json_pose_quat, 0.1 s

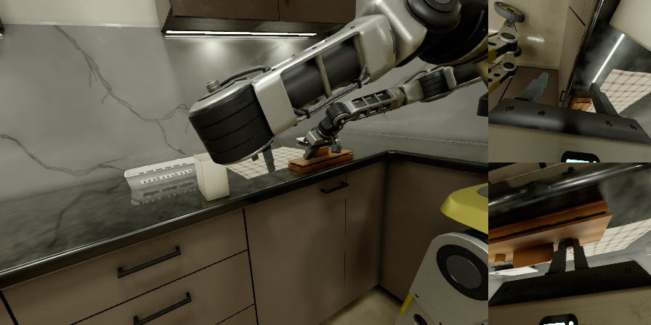R 530 135 897, 62 20 -76, -27 96 3, 14. L 344 376 959, 23 -25 -94, 95 24 17, 79. Camera -257 542 1139, 95 -18 -27, -21 -97 -11
{"right": {"position": [0.530, 0.135, 0.897], "rotation": [0.339, -0.125, 0.931, 0.059], "gripper": 0.014}, "left": {"position": [0.344, 0.376, 0.959], "rotation": [0.172, 0.614, 0.770, -0.025], "gripper": 0.079}}

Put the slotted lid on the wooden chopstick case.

{"right": {"position": [0.530, 0.135, 0.893], "rotation": [0.339, -0.126, 0.930, 0.058], "gripper": 0.027}}
